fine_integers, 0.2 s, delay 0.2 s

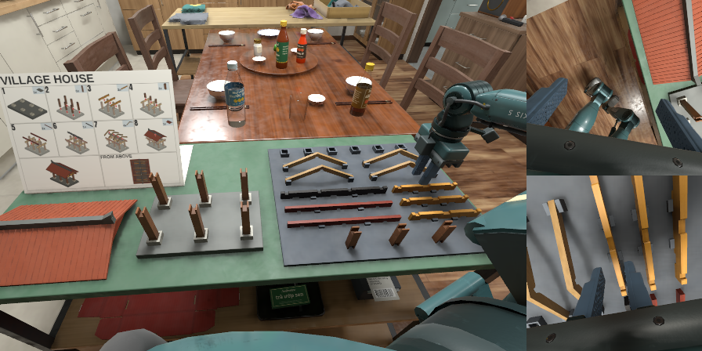R 348 -601 64, 0 0 -100, -92 38 0, 25. L 410 312 278, 1 1 -100, 58 -82 0, 110. Base. Head -26 43. Camera 104 -36 498, 66 -32 -68, -44 -90 0
34763,-60068,6387,-17451,26086,38,2549,41049,31228,27831,-29919,-9486,-128,11000,0,0,0,-4517,7507

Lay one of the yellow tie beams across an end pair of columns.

33788,-62539,5756,-17565,26010,39,2549,41021,31243,27840,-29915,-9485,-129,11000,-2,-5,-1,-4510,7508
